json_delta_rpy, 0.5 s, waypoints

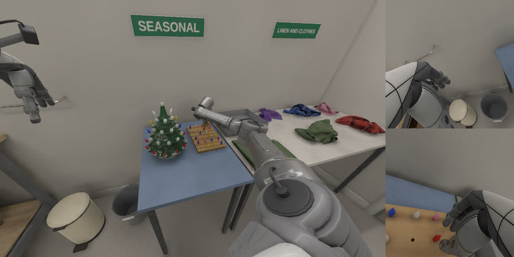R 748 -647 79, 0 0 -100, 64 -77 0, 23, tips 15 31 134, 26 71 136, 7 71 135, -11 44 71. L 628 72 444, 0 0 -100, -100 0 0, 104, tips 9 10 133, 25 -112 135, 6 -113 135, -11 -113 131. Base. Head -37 33. Camera 127 -56 590, 66 -51 -55, -61 -80 0

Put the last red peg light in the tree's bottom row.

{"right": {"position": {"x": 1.3, "y": 0.3, "z": -37.1}, "rotation": {"roll": -0.1, "pitch": 0.0, "yaw": 0.0}, "grip": 0.12, "thumb": {"thumb_x": 1.3, "thumb_y": 6.8, "thumb_z": 0.0}, "index": {"index_x": -0.9, "index_y": -7.5, "index_z": -0.7}, "middle": {"middle_x": 0.0, "middle_y": -6.4, "middle_z": 0.1}, "ring": {"ring_x": 0.0, "ring_y": 0.2, "ring_z": 0.4}}, "left": {"position": {"x": 0.0, "y": -0.2, "z": -0.1}}, "base": {"forward": 0.1, "left": 0.0, "turn_left": 0.0}}
